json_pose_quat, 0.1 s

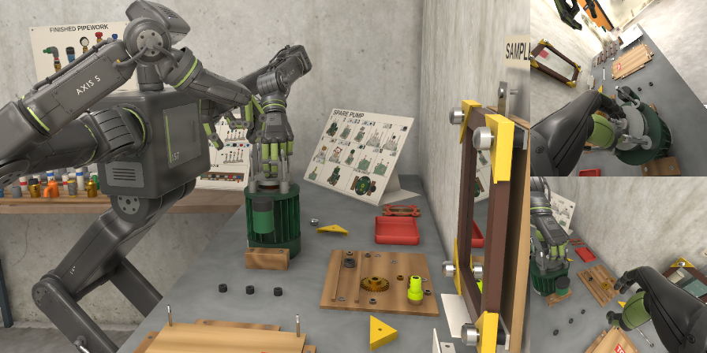R 373 -283 344, 1 25 -97, 82 56 15, 43, tips 15 18 124, 24 75 125, 6 76 126, -10 40 66, -22 40 60. L 329 5 213, 0 0 -100, -37 93 0, 18, tips 15 -28 125, 24 -62 126, 7 -61 125, -10 -43 56, -22 -42 51. Base. Camera 724 -1033 487, -36 90 -25, 93 36 -5
{"right": {"position": [0.373, -0.283, 0.344], "rotation": [0.054, -0.455, -0.881, -0.116], "gripper": 0.043, "thumb": [0.015, 0.018, 0.124], "index": [0.024, 0.075, 0.125], "middle": [0.006, 0.076, 0.126], "ring": [-0.010, 0.040, 0.066], "little": [-0.022, 0.040, 0.060]}, "left": {"position": [0.329, 0.005, 0.213], "rotation": [0.001, -0.190, 0.982, -0.001], "gripper": 0.018, "thumb": [0.015, -0.028, 0.125], "index": [0.024, -0.062, 0.126], "middle": [0.007, -0.061, 0.125], "ring": [-0.010, -0.043, 0.056], "little": [-0.022, -0.042, 0.051]}, "base": [0.000, 0.000, 0.000]}

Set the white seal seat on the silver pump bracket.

{"right": {"rotation": [0.054, -0.455, -0.881, -0.115], "gripper": 0.042}, "left": {"position": [0.329, 0.005, 0.212], "gripper": 0.017, "thumb": [0.015, -0.027, 0.125], "index": [0.024, -0.063, 0.126], "middle": [0.007, -0.062, 0.125], "ring": [-0.010, -0.044, 0.055]}}
